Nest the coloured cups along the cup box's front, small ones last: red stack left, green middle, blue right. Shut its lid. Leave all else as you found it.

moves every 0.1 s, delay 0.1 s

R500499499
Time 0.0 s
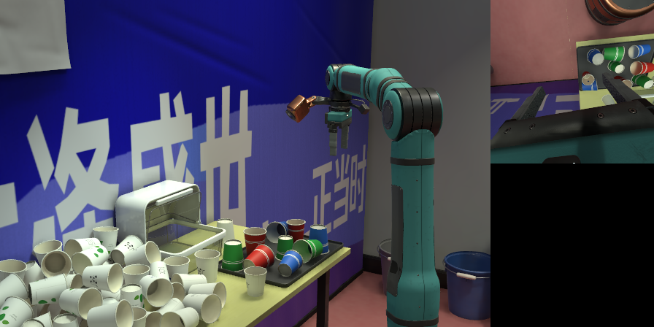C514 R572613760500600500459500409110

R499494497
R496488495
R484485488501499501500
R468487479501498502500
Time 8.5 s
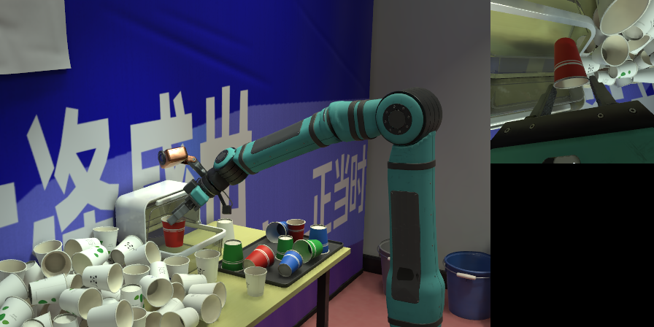C514 R445650696426567505493500400064

R501544500
R501537500
R501527499
R501516499
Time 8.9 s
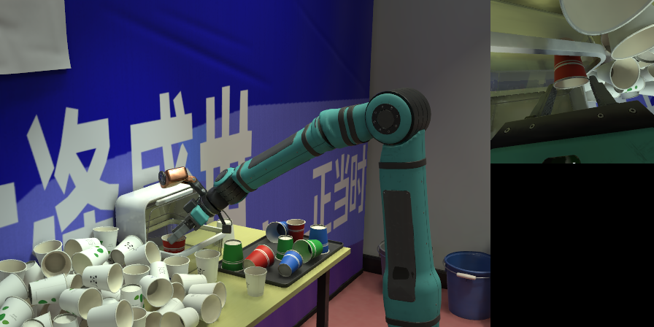C514 R445664697426567505493500400064

R501508499
hold
hold
hold
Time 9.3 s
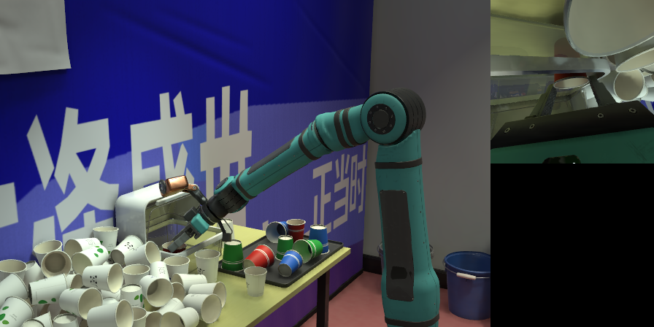C514 R445669697426567505493500400064

R500499499501500500511
hold
hold
hold
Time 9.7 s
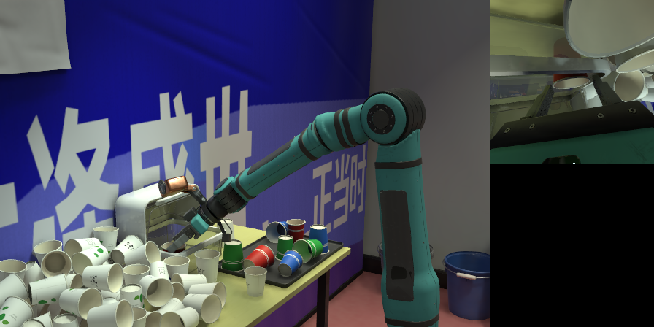C514 R445669697426567506493500400075

R501497499
R502490500
R504481501500502499500
R513471508499507496500
R524467515499514493500
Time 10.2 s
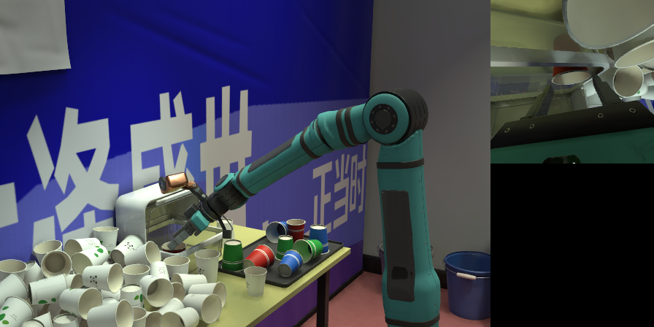C514 R445666697426567506492500400075

R535470523498521490500
R542477527498525489500
R546485530497529490500
R550489532496531491500
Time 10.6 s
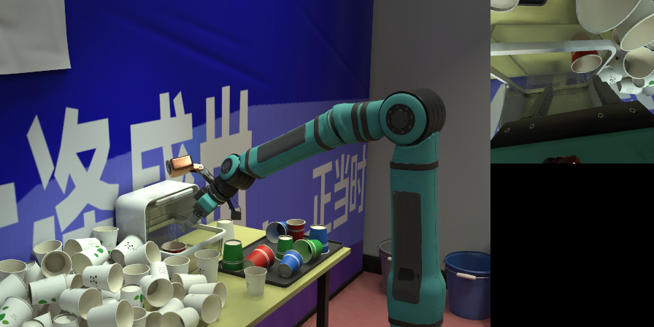C514 R457656705438575521468500405075

R553491533496533491500
R557493535495535491500
R559495536495537492500
R561497538494540494500
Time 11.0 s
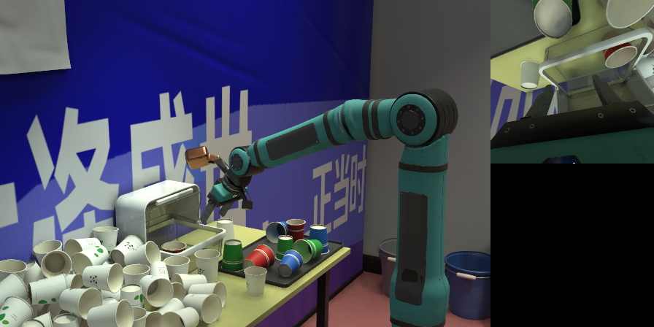C514 R475653717457583537434499425075

R561499539495541496500
R560501541497541497500
R559503542499541498500
R557505544500542498500
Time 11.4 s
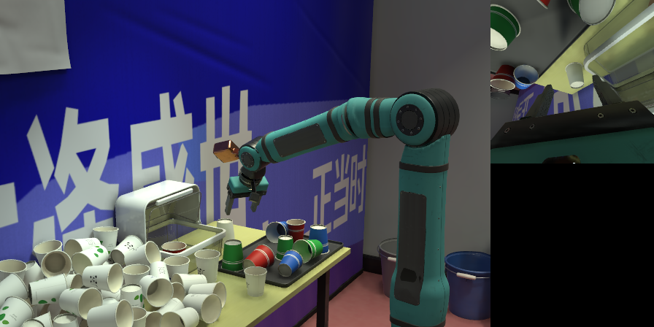C514 R496653731481587546406499465075

R554508545500543499500
R550511546500542499500
R544516543500539499500
R536518539501533498500
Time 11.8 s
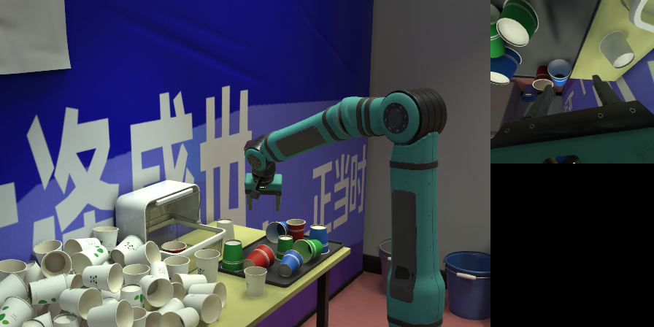C514 R514656747506587549401499514075

R523519526501523498500
R512518514501513499500
R505512504500505499500
hold
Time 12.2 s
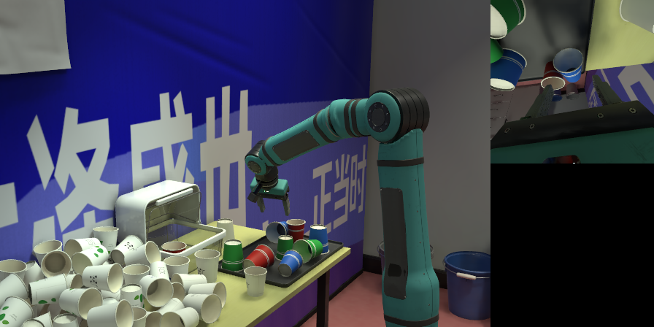C514 R522663756519587546408499540075

hold
hold
R500506498500500500510
R501515498500501500500
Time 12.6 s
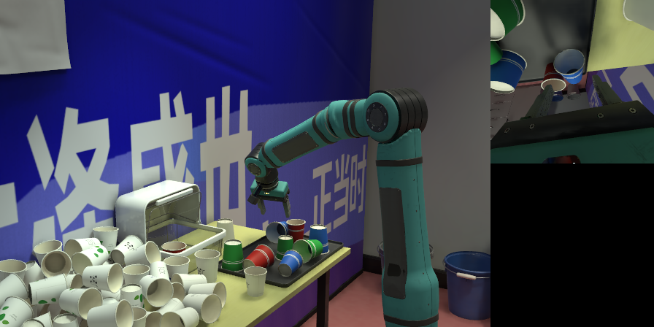C514 R522664756520587546408500540075

R501528498
R501535499500501500500
R501536499
R501530499
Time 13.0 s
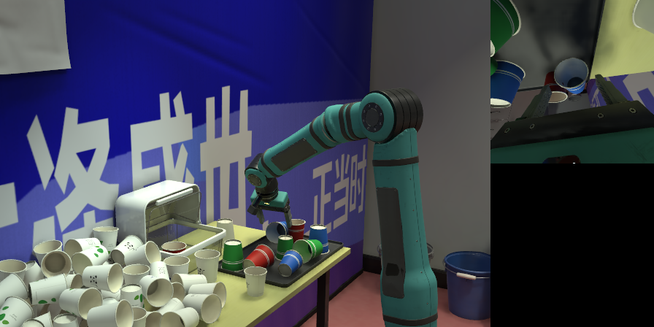C514 R522674756521587545409500541085

R501521499
R500513499
R500506499
hold
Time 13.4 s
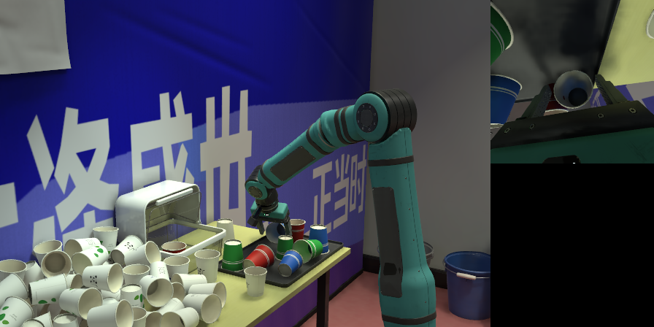C514 R522682756521587545409500541085

hold
hold
R500499499500500500479
hold
hold
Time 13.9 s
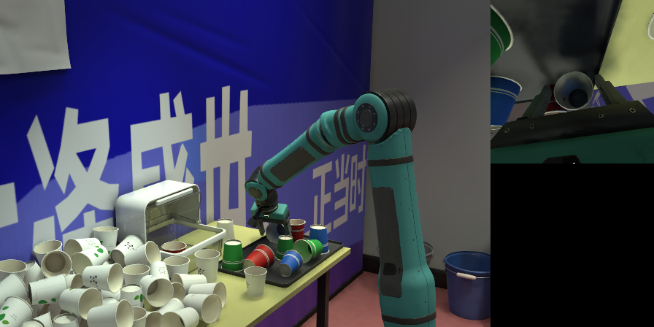C514 R522682756521587545409500541072

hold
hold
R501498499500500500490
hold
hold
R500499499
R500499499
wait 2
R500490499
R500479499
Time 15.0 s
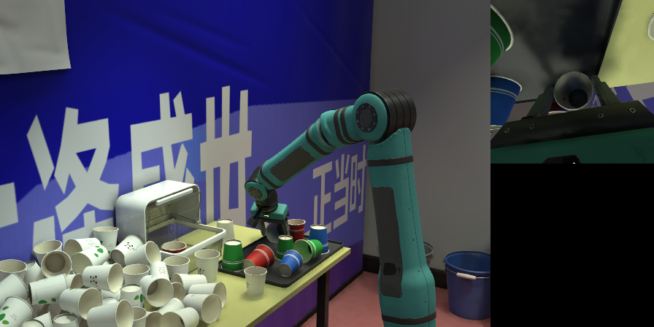C514 R522682756521587545409500541071

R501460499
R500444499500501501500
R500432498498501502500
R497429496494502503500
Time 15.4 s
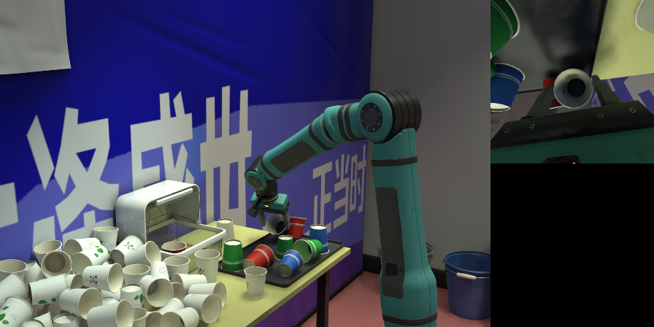C514 R522671756521587545409500541073

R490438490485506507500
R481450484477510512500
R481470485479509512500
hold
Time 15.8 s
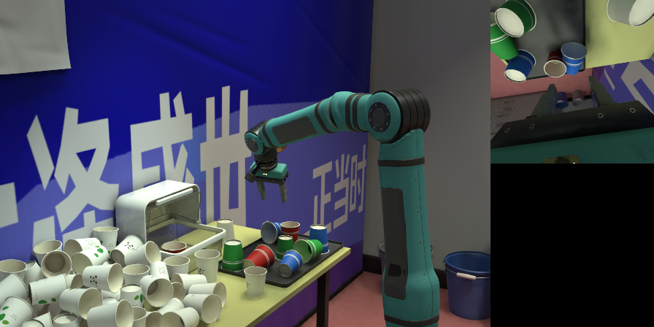C514 R520649753516594531412500547061

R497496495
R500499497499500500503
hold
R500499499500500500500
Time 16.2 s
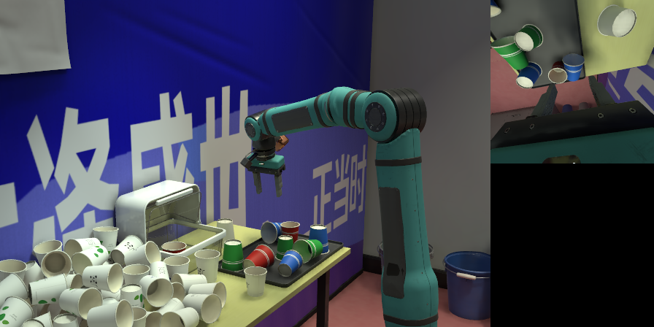C514 R517646751511597520414500551063

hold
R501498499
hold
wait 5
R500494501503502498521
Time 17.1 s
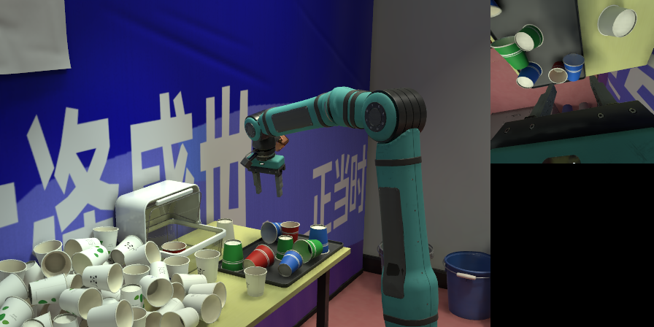C514 R517646751511597520414500551064

R500493504507506496500
R500505508513512491500
R500523511517516488500
R500541511516515487500
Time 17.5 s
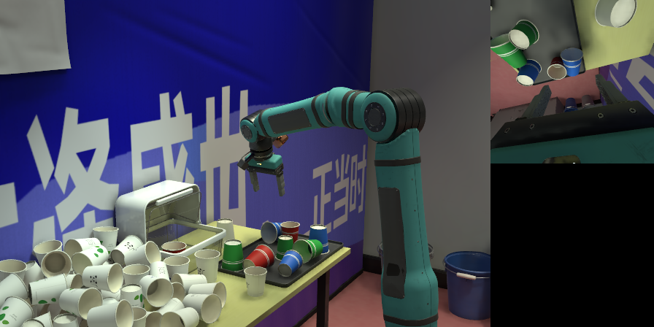C514 R517646753519594527419500558085

R500547508512511490500
R501541503506506494500
R502529500
R501513499
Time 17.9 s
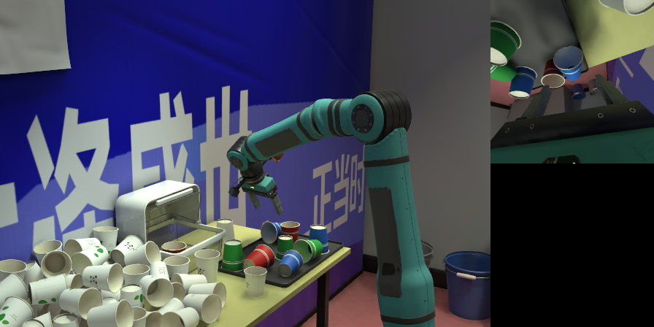C514 R516662756534587536427500568085

R501505498
hold
hold
hold
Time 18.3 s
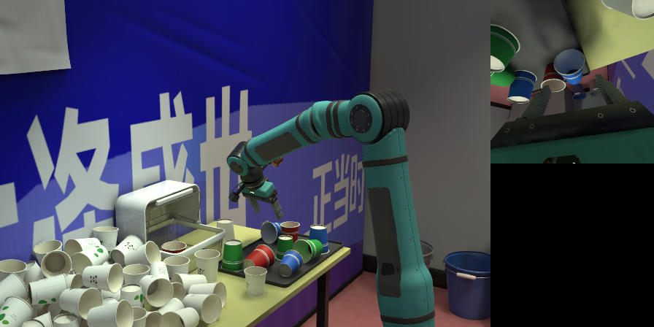C514 R517664756534587536427500568085

R500506499
R500515499501501500500
R500527498
R500534498
R501534498
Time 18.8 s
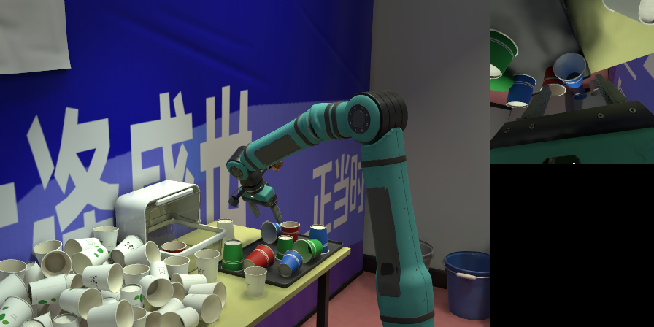C514 R516669756534587536428500569085

R501529499
R501521499
R500513499
hold
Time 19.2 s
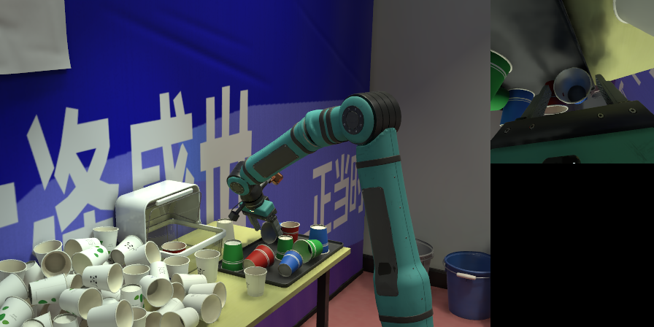C514 R517680756535587536428500569085

R500501499
hold
hold
R500499499500500500478
hold
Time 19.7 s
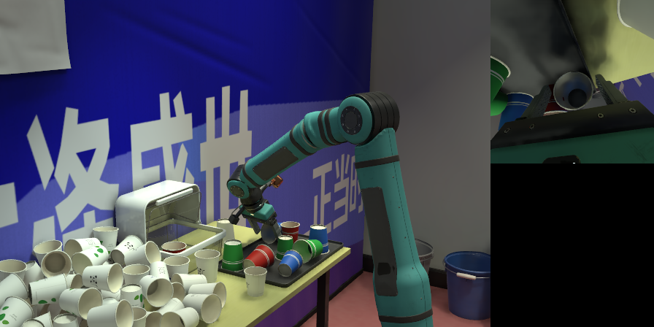C514 R517682756534587536428500569085

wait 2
R501498499
hold
R501498499500500501490
hold
R500499499500500500500
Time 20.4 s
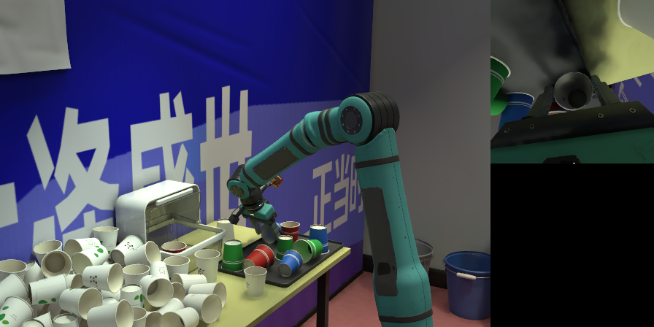C514 R517682756534587536428500569071

hold
hold
hold
hold
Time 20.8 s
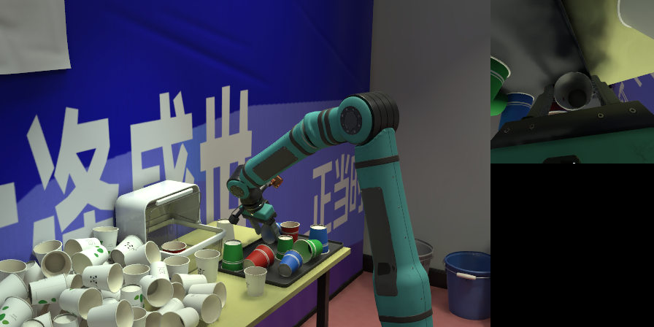C514 R517682756535587536428500569071

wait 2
R501490499
R501479499
R500460499
R499445498499500501500
R496435496496502505500
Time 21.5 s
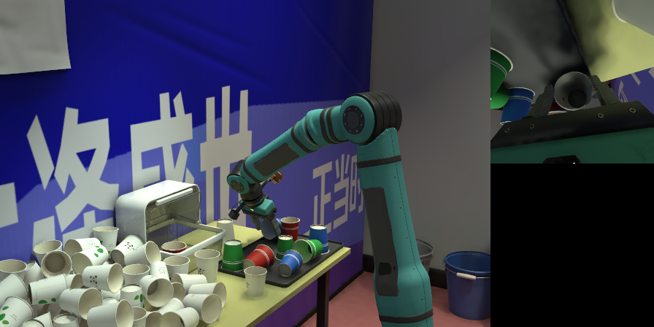C514 R517676756534587536428500569071

R493434493491503509500
R487444488484506517500
R481458483478508523500
R476472479474510529500
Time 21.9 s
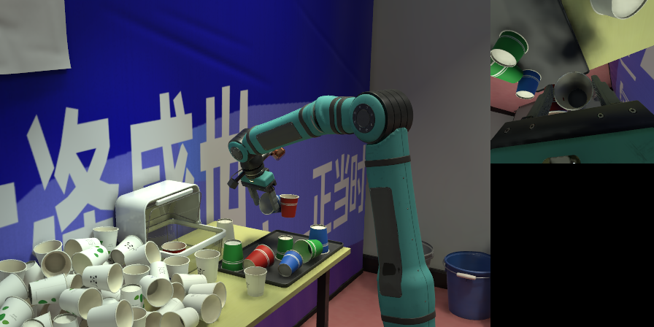C514 R514655754527593527430500571071

R473480476474511531500
R471486474475512533500
R471488474476513534500
R471491474477513535500
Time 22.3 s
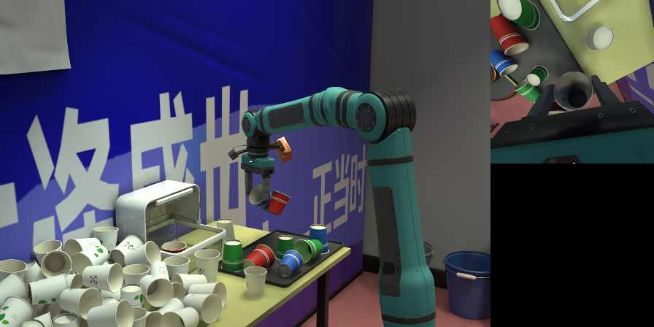C514 R505647746493600496440500580071

R470491475479513535500
R468492475481515536500
R465494475483516535500
R456498474487520529500
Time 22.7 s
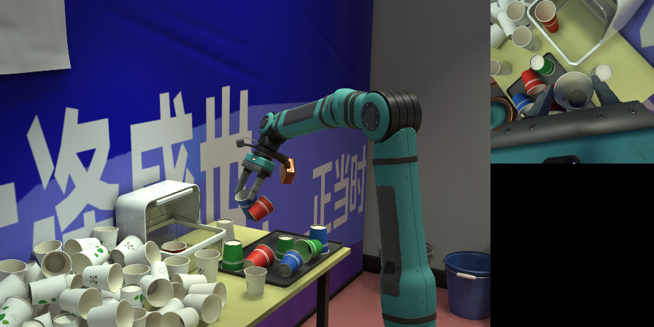C514 R495644738452584475453499588071

R447502476492522522500
R443505480496521513500
R447508487498518506500
R460509493499512502500
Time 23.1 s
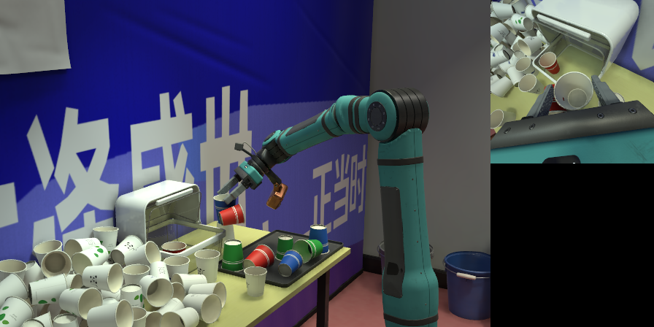C514 R477644729424563481476500597071

R475510496
R488507498500503500500
hold
hold
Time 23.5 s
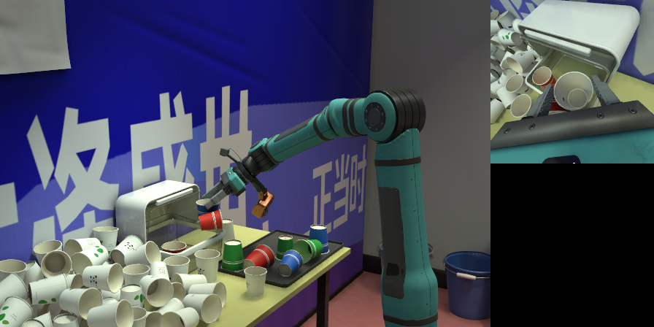C514 R466647728422561489486500599071

hold
R500508499
R498519499
R498534499
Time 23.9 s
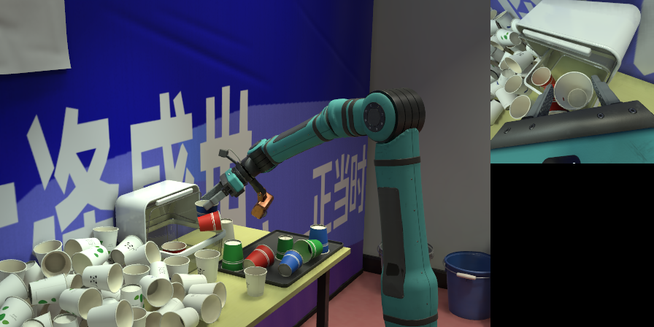C514 R466647728422561489487500599071

R498543499
R500543498
R500540499
R501537498504499498490
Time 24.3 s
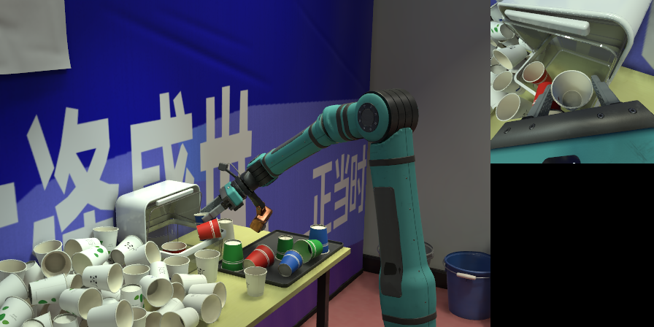C514 R465658728421560488488503599070

R499500500500500500490
R496497501502501501490
hold
hold
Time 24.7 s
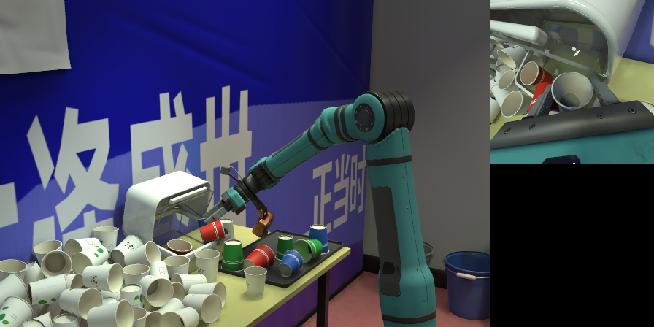C514 R466660729421559484487509599070

hold
R501500497
hold
R500499498
R500498498
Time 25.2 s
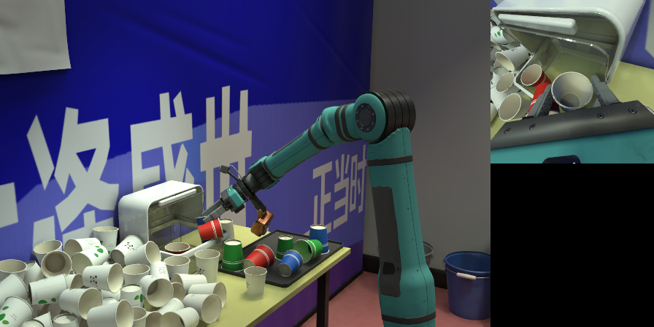C514 R466659729420559486488508599070

R500497499
hold
hold
R500498499
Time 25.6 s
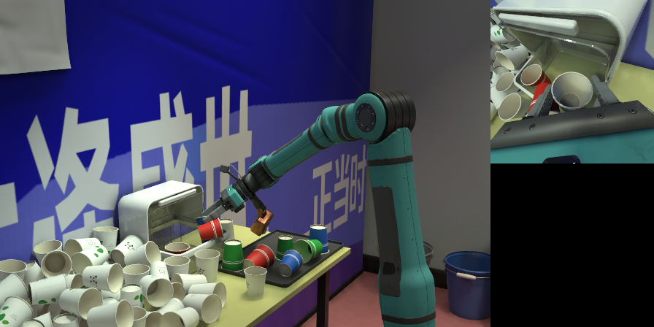C514 R466659729421559486488507599070

hold
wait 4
R500495499
R501491499
R501484498
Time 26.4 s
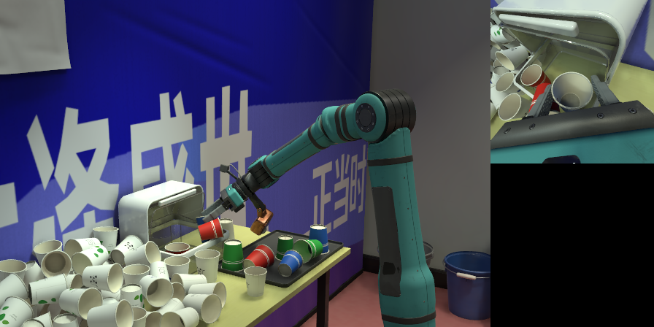C514 R466659729421559486488506599070

R502479498
R504476497
R509475497
R520475495500500499500
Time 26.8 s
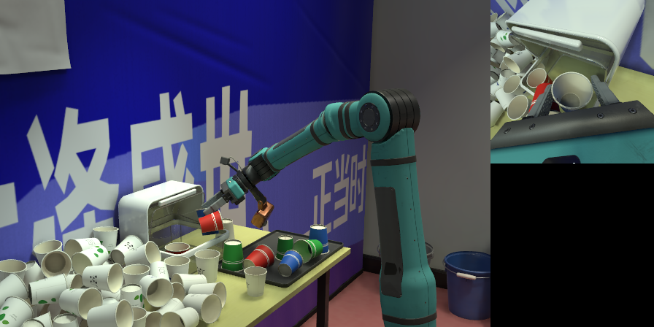C514 R466652728421559486488506599070

R532476495500501497500
R545481495501503493500
R554488498502506488500
R556498503503508481500
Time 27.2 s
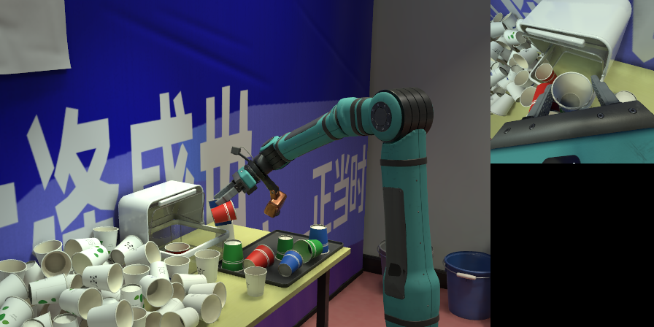C514 R478645727423563488490507599070

R555506509503510476500
R548514516502511471500
R541519523502512469500
R533523529501512468500
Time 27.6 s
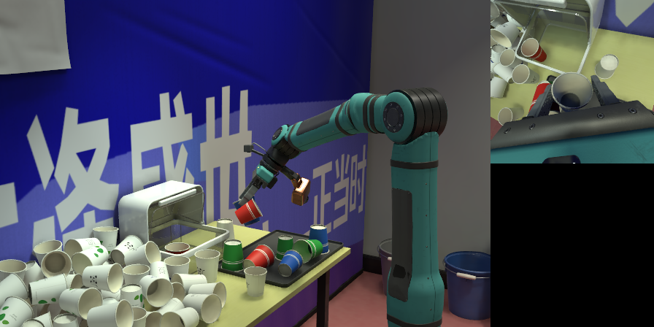C514 R496647731443582498503505600070

R527525534501513468500
R522527537500513469500
R519527538499513469500
R518528539498512469500
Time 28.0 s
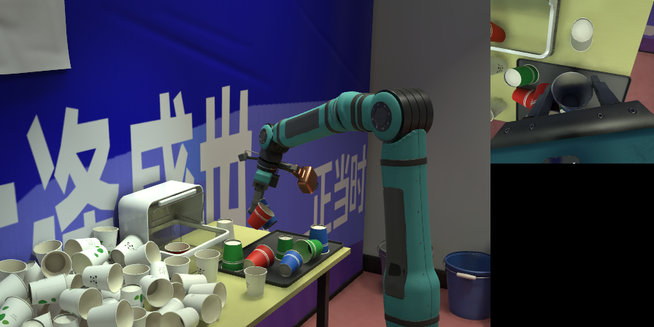C514 R506656743478597504520500598070

R518529537496512469500
R520530532495512469500
R521531527494512470500
R521532519493510474500
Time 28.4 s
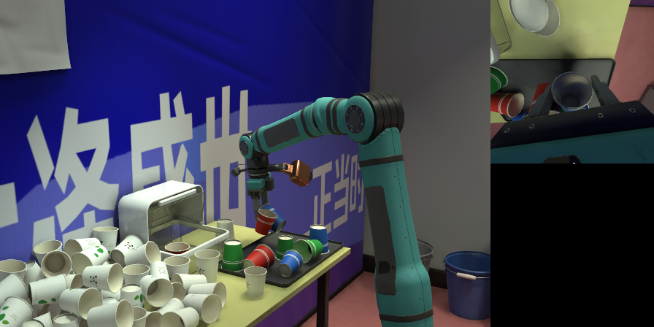C514 R512666755515599500533495594070

R518532512493508478500
R512527505495505485500
R506520501497503491500
R502512499
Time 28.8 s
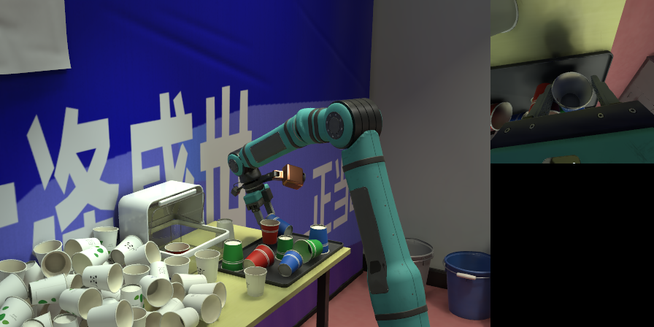C514 R518677760538592490540493591070

R500507499
hold
R500500499
hold
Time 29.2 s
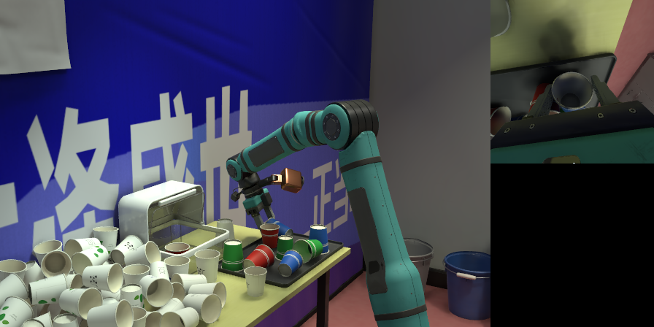C514 R518680760539591490541493591070

hold
R500501499
R500504499
R500505499
R501504499
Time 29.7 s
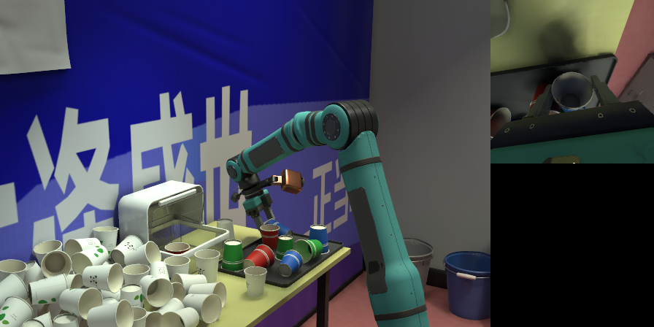C514 R518681760539591490541493591070

hold
hold
hold
R500499499501500500510
R500499499501500500507
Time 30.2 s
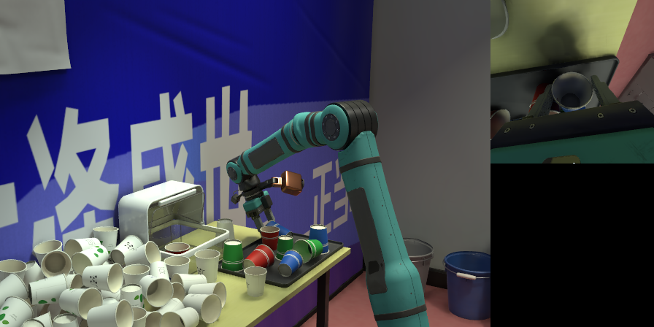C514 R518682760539591489541493591070

hold
hold
R500499499
R498497500
R494494501
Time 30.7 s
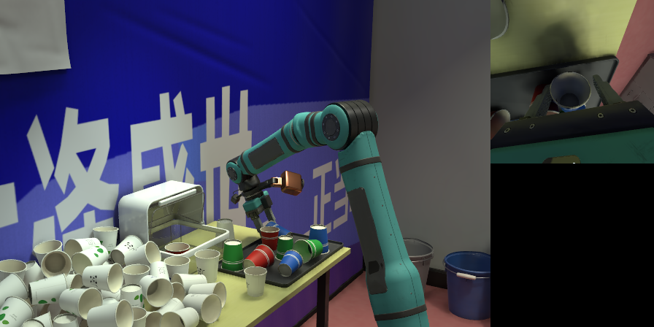C514 R518682760539591490541493591077

R488489503
R483484505501501502500
R479480507503502505500
R479477506506503509500
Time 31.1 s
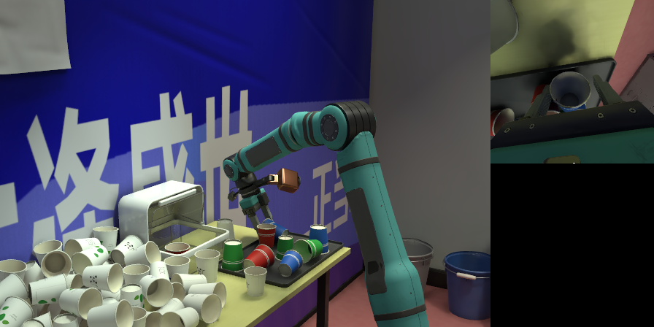C514 R514679761539592490541493591077

R490474495509505512500
R503471483511506515500
R515473472512507517500
R519478467512507518500
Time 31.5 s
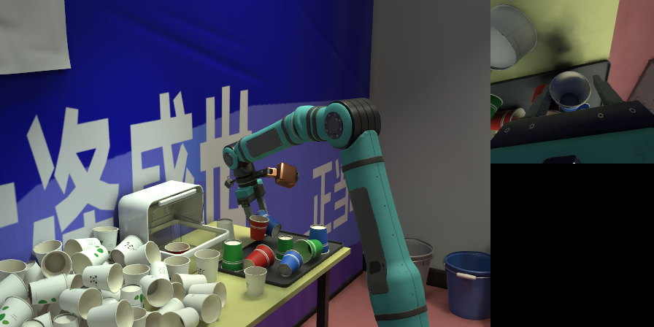C514 R510671760527596497547490588077

R519487467512507518500
R517493470512507518500
R514497475511507518500
R511499481511507517500
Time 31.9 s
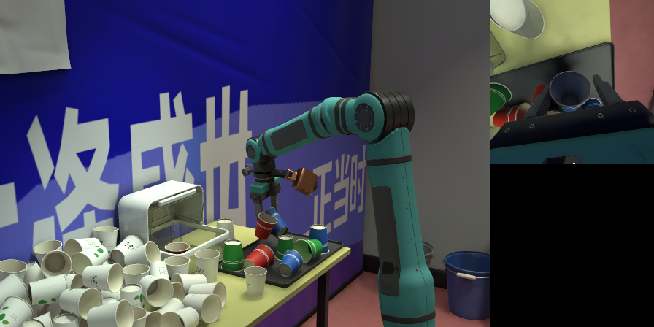C514 R516666750505599510556489582077

R507500487510506515500
R504500491509505512500
R502500495505503508500
hold
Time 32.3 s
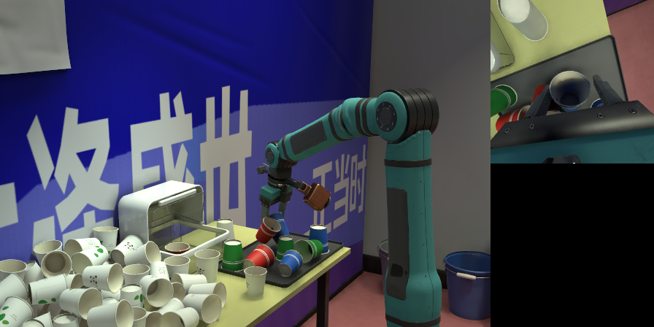C514 R519666744488597522564491576077

hold
hold
hold
R501493499500500499500
